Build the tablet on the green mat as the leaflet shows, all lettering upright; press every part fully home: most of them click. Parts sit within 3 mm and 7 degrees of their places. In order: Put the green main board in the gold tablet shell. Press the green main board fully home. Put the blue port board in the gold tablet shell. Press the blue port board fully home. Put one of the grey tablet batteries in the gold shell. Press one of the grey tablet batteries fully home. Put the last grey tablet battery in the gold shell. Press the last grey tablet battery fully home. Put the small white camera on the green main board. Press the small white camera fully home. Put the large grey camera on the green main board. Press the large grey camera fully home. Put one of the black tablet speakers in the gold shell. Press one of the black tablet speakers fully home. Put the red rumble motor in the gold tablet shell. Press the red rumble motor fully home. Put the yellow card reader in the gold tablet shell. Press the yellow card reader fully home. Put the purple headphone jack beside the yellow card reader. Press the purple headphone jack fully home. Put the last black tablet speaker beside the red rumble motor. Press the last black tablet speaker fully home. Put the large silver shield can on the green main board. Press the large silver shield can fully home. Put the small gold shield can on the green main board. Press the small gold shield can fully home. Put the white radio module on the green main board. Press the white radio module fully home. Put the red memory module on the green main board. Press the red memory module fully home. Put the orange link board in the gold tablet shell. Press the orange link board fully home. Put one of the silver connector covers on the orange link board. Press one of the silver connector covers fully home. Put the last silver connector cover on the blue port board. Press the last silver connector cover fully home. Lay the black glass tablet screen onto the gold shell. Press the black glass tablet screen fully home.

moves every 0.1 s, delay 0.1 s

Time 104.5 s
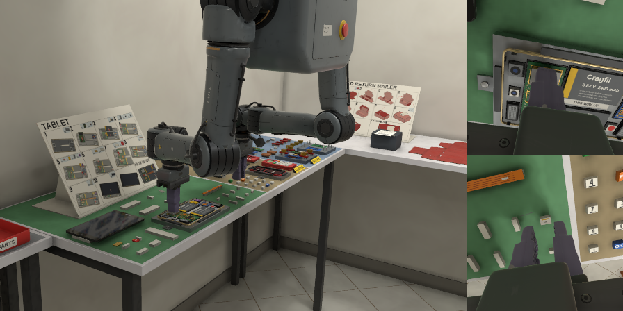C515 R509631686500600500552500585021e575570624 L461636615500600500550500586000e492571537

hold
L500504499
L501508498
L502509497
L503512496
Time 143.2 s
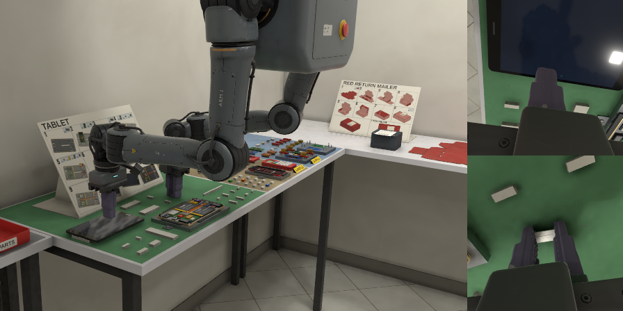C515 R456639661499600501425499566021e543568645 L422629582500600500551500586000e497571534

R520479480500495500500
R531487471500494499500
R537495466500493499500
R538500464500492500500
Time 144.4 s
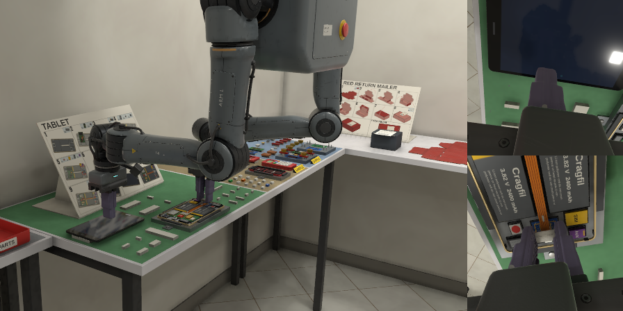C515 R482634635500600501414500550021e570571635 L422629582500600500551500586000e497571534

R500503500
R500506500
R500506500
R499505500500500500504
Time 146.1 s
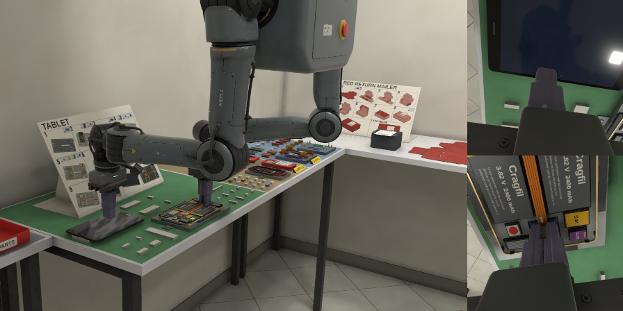C515 R483636636500600500414500550000e570571636 L422629582500600500551500586000e497571534

R501501500
R502505500
R503510499
R505515498
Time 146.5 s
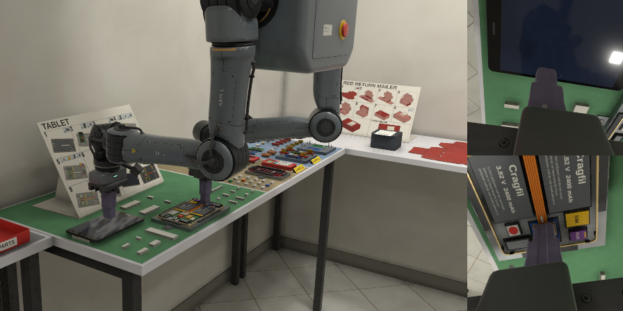C515 R483636636500600500414499550000e571571636 L422629582500600500551499586000e497571534

R507519498
R507519498
hold
hold
R504509499
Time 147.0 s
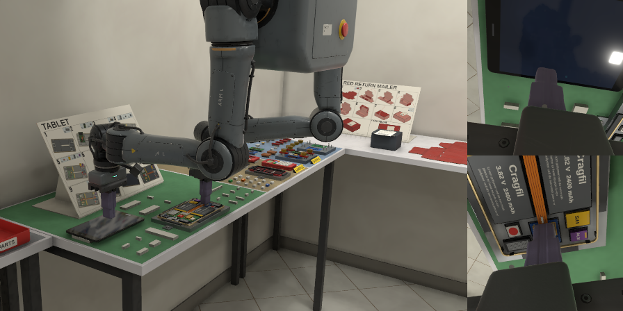C515 R483637636498600500414498550000e571571637 L421629582500600500551499586000e497571534

R501499499500502498500
R500488496500508499500
R498479493500515500500
R497481490500524500500
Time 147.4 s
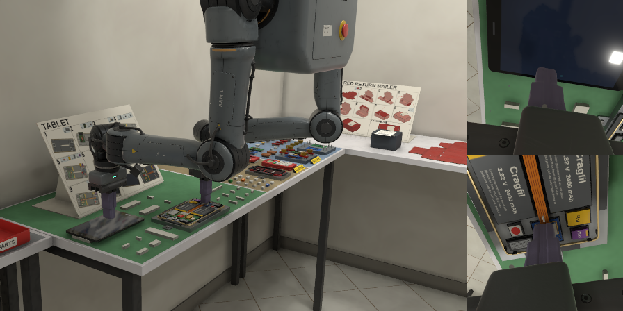C515 R483633635500600500418500558000e571571633 L422629582500600500551499586000e497572534

R497486487500531500500
R498488486500534500500
R499488486500535500500
R498488486500534500500
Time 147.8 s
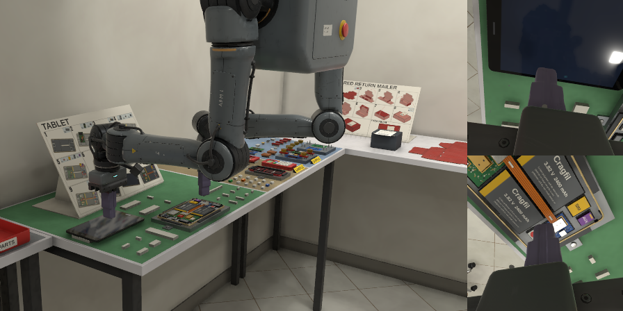C515 R482627630500600500448500585000e572571633 L422629582500600500551500586000e497571534

R498489486500534500500
R497489486500534500500
R498489486500534500500
R498489485500534500500
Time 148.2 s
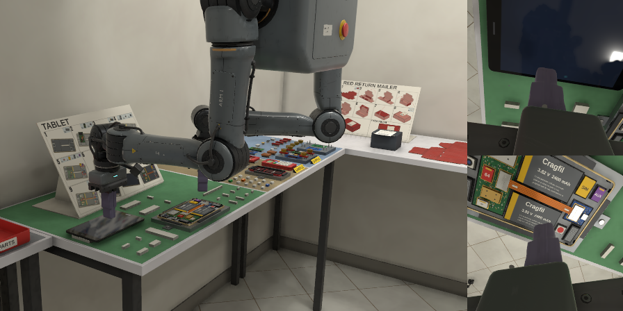C515 R481621623500600500504500600000e570571636 L422629582500600500551500586000e497571534

R498489486500532500500
R498491489500526500500
R499494493500518500500
R500497496500509500500
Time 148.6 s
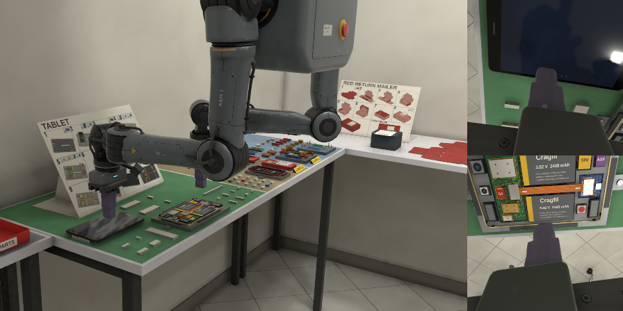C515 R480617618500600501546500589000e568571639 L422629582500600500551500586000e497571534

R500499499500503500500
hold
hold
B500504500
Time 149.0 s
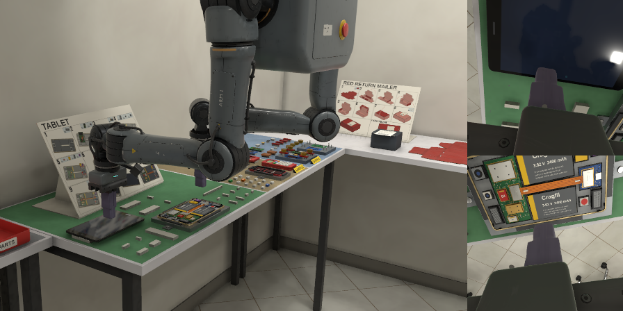C515 R480616617500600501551500586000e567571639 L422629582500600500551500586000e497571534

B500517500
R499501498 B500533500
B500544500
B500545500
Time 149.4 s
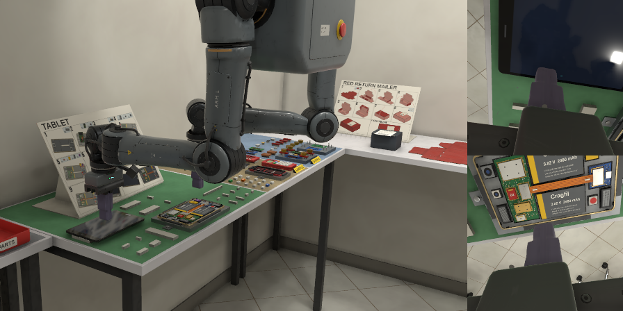C515 R477617612500600501551499586000e564571633 L418629577501600500551499586000e493571528

B500536500
L502501503500500500500 B500521500
hold
hold
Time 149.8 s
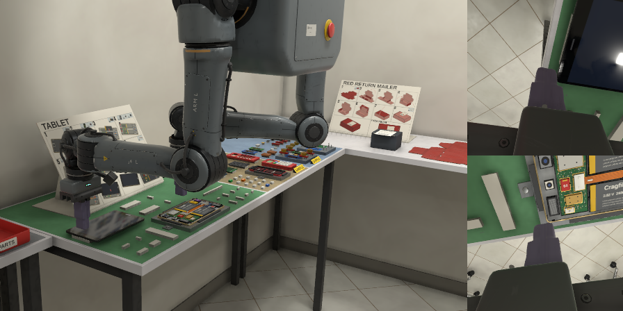C515 R467617597500600500551500586000e555571619 L409629561500600500551500586000e485571514

L501500502
hold
hold
hold
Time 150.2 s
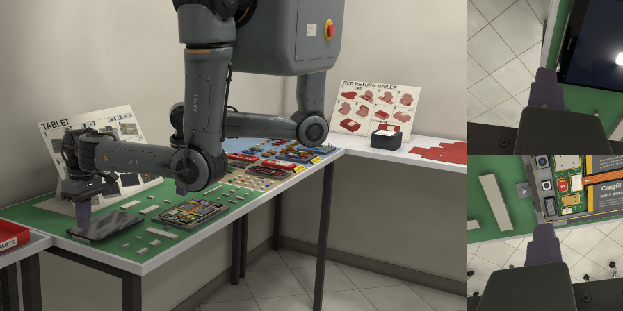C515 R468617598500600501551500586000e556571620 L410629562500600500551500586000e485571515

hold
R489504505 L493502505
R478509511 L487505509
R466512516 L484504511
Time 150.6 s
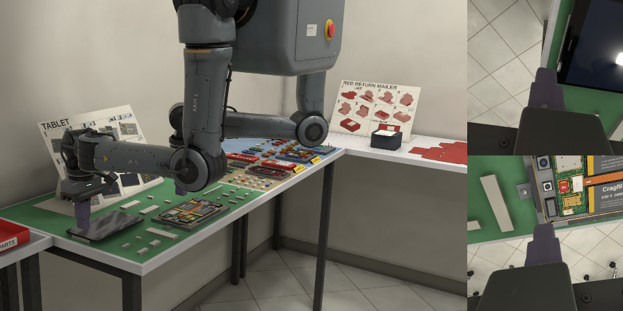C515 R465618599500600501551500586000e552572618 L408630564500600500551500586000e482571516

R462514518 L488504509500499500500
R460515519 L493502504
R459516519500500500500 L497500501
R459515519
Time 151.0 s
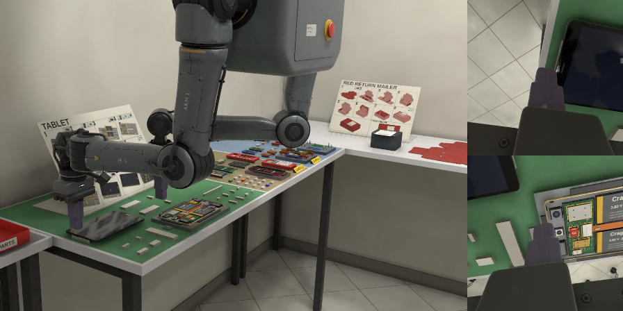C515 R451624606500600501551500586000e541571616 L404631567500600500550500587000e478571518

R461514519
R469511515
R479508510
R490504505
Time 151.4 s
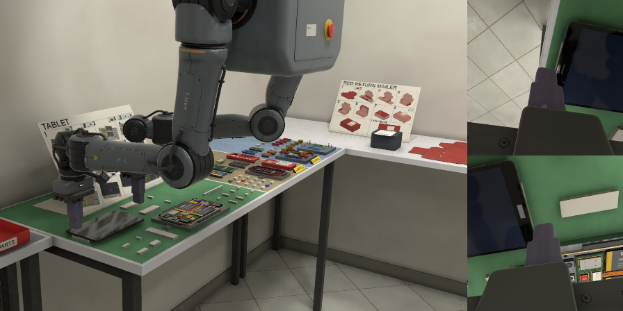C515 R434630614501600500551499586000e524567615 L403631567500600500550500587000e478571517

hold
R500501500500500500500
hold
R500500500
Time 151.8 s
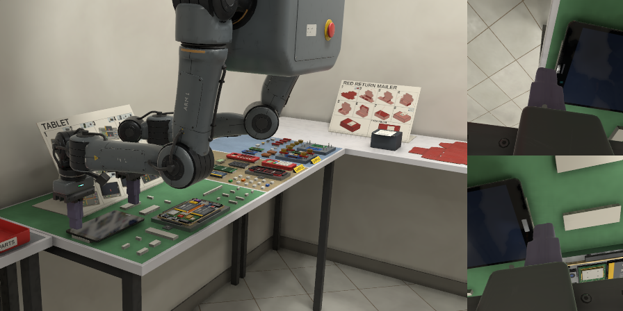C515 R431631615500600500551499586000e521566616 L404631567500600500550500587000e478571518

hold
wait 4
L500501500
R500507500e499500504 L499508500
R499516500500501500500 L498516501500501501500
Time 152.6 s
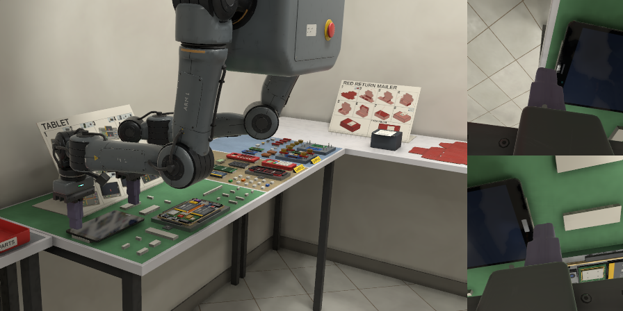C515 R431631615500600500551500586000e521566616 L403631567500600500550500587000e478571518

R499518500 L498518502
R498514497 L500515503
R498509496 L502509504
R497503496 L503503505
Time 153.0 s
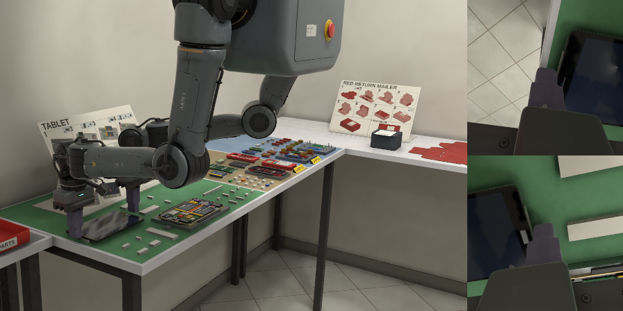C515 R431638615500600500551499586000e519565617 L403639568500600500551500586000e475571516

R497500495 L503501505
R497500495 L502500505
R497500495 L503501505
R497500495499500501500 L503500505
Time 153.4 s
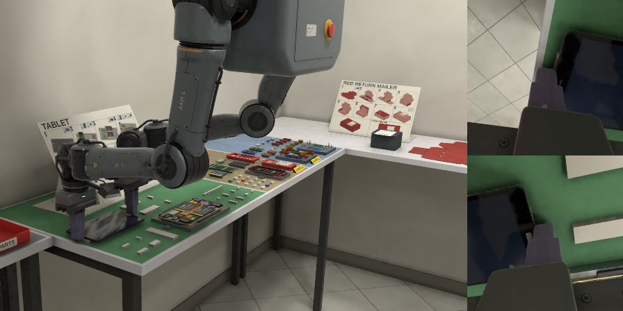C515 R430639614501600501552499586000e518565617 L404639569499600499550501586000e475571516

R497494495 L503494505
R498486495 L503487506
R506480500 L512482511
R518480507 L525481517
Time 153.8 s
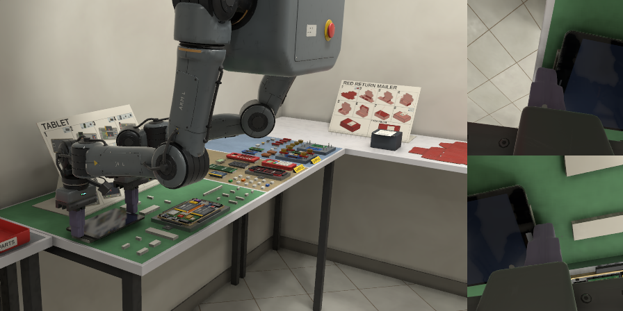C515 R431635614501600501552498586000e521566617 L404635569499600499550502586000e477571516

R531487513 L538487523
R538494516 L544495527
R540497517 L546499528
R540498518 L546499528
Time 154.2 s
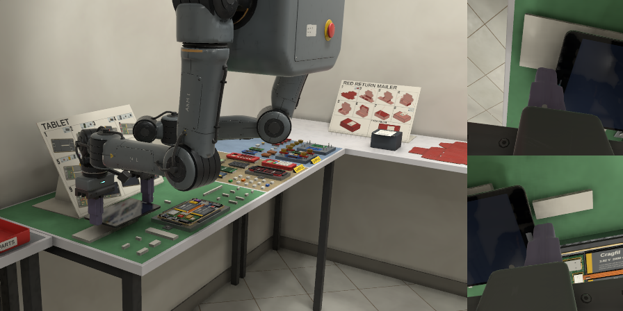C515 R446631622501600501552498586000e538571618 L419631577499600498550502586000e484572513

R539499518498499501500 L546499528
R540499518 L546499528
R541499518 L547499529
R541499518 L547499529
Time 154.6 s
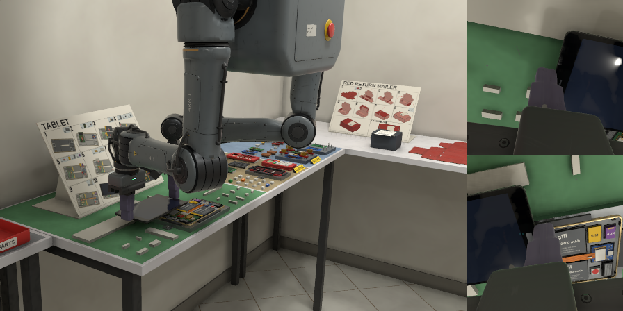C515 R464631632501600501551499586000e555572615 L438631587499600498550502586000e486572511

R540499518 L547498529
R539500517 L545498528
R531504513 L537502524
R520508507 L526507518503500499500
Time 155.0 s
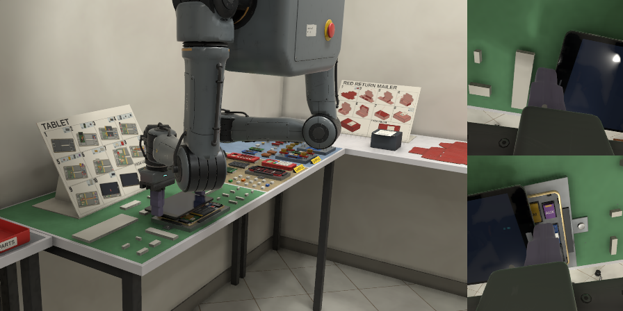C515 R483631641501600501551499586000e568570610 L456632596499600498550502586000e485572512

R508506501 L515505512
R501502497
hold
hold
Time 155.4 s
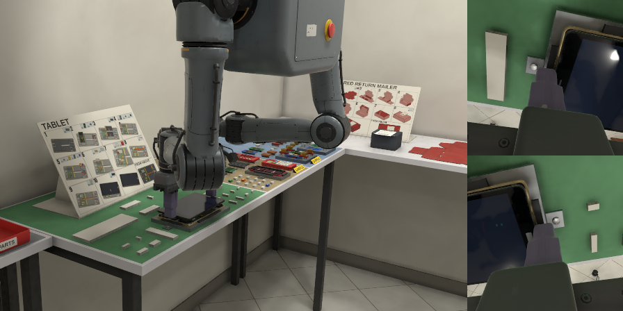C515 R487633644501600501551499586000e570569609 L460634599499600498550502587000e485572513

hold
R497500495 L503499506
R497503495 L503501506
R497506495 L504503506
R497507495 L504504505
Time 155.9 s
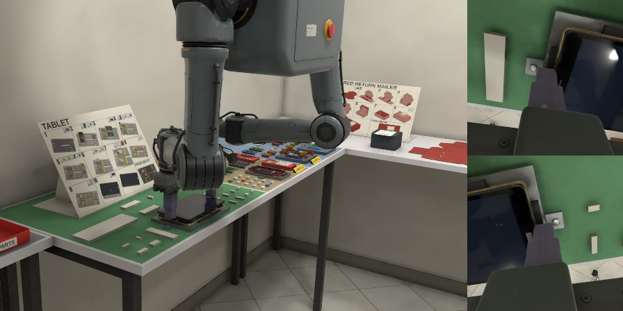C515 R487635644501600501551499586000e570569610 L460635599499600498550502587000e485572513

R497505495 L503503505
R499502499 L500501501
R502500503 L498499498
R502496503 L498496497
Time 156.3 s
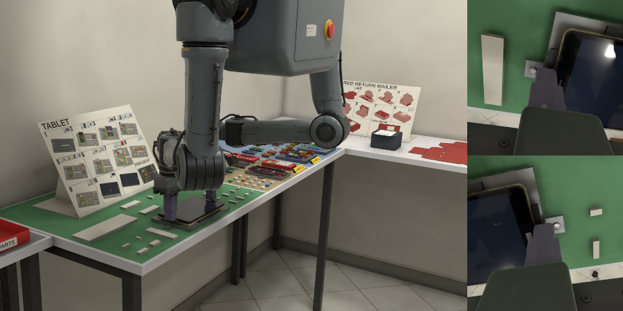C515 R487636644500600500551500586000e569569609 L460636598499600500550500586000e486572512

R500492501 L499494499
R495494493 L504495508
R491499484 L509499517
R489501481 L511501520
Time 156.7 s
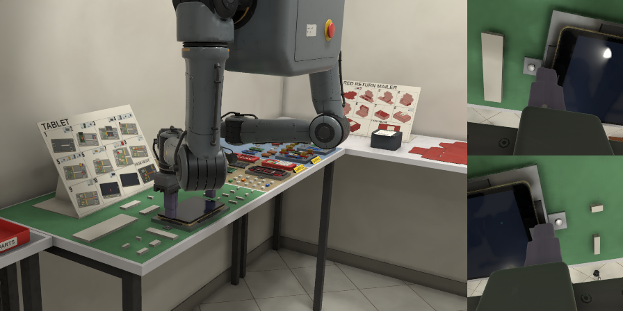C515 R486634642500600500551500586000e569569608 L461634600500600500550500586000e486572512

R490502483 L510502518
R494505489 L506504510
R499507495 L503507502
R502508498 L501509498
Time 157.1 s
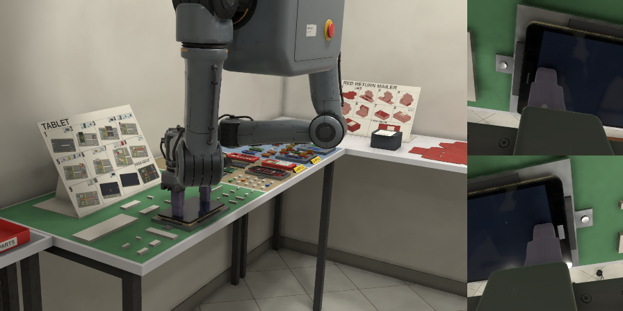C515 R482635636500600500551500586000e568570611 L465635606500600500550500586000e485571518

R503510497 L502511497
L502511497
hold
hold
R501500499500500500540 L501501498500500500540
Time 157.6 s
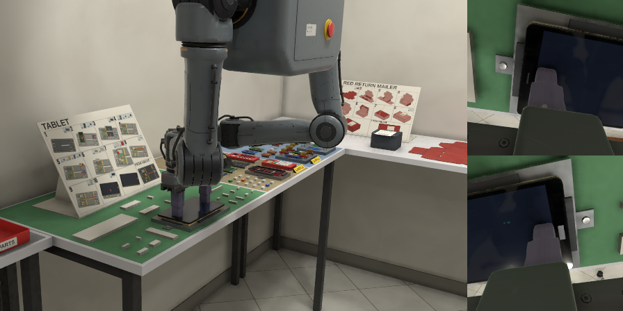C515 R482636636500600500551500586000e569569611 L465636606500600500550500586000e485571518

R501489501500500500540 L500490498500500500540
R508476508500499500540 L498477489500500500540
R516468515500499500540e503496480 L494469479500500500540
R521469518499500500540e502495475 L494469472500500500540
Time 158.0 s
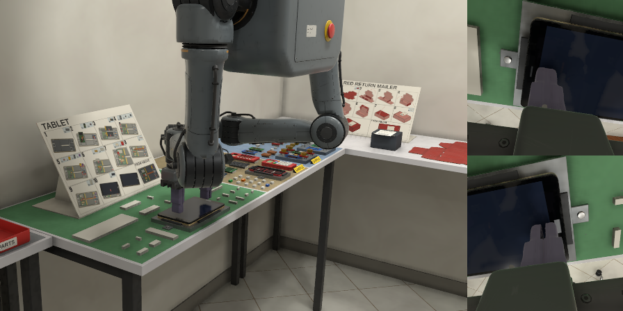C515 R485629639500600500550500586018e570569606 L464629603500600500550500586000e487572514

R522472518500501500540e501495478 L495471471500500500540
R518478515500500499540e500497484 L495478477500500500540
R512485511500500499540e499498490 L496485485499500500540
R505492507 L498492492499500500540
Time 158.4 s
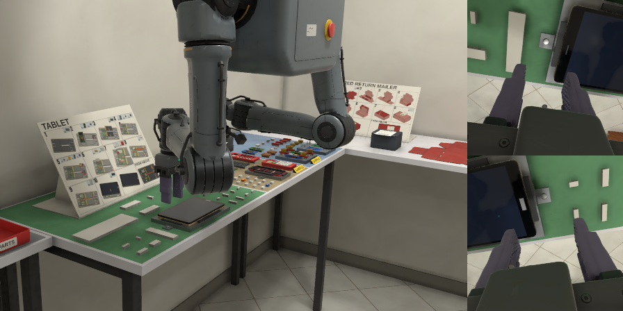C515 R493618645500600500551500586068e570568599 L462619593500600501550499586050e490571507

L500498498500500500530
R500500500
hold
hold
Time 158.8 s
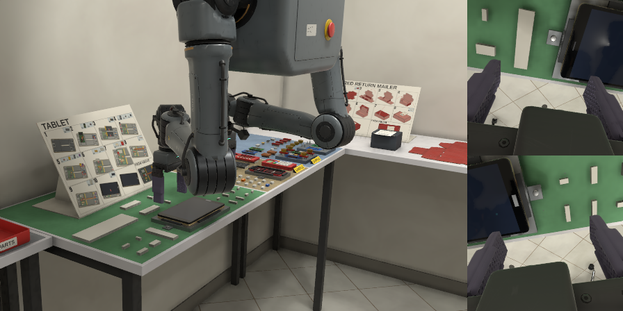C515 R494616647500600500551500586094e570568598 L462617591500600500550500586094e491571505

hold
hold
hold
hold
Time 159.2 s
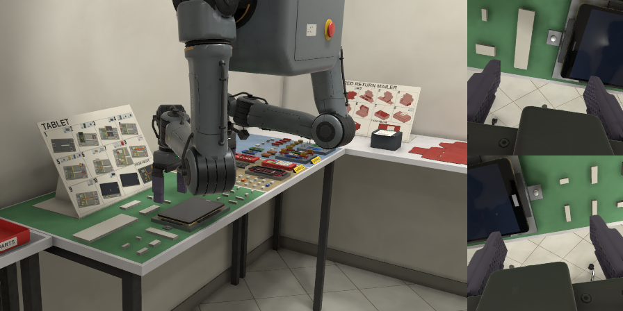C515 R494616647500600500551500586094e570568598 L461617591500600500550500586094e491571506

hold
hold
hold
hold
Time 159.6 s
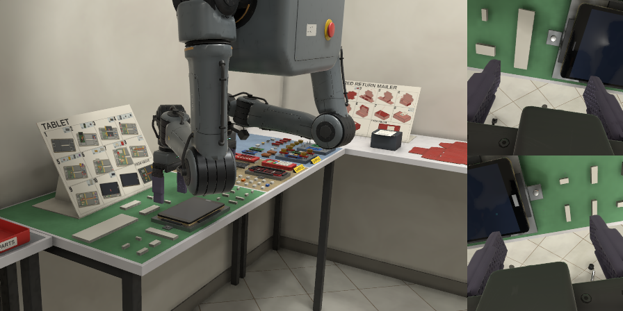C515 R494616647500600500551500586094e570568598 L461617591500600500550500586094e491571506

done
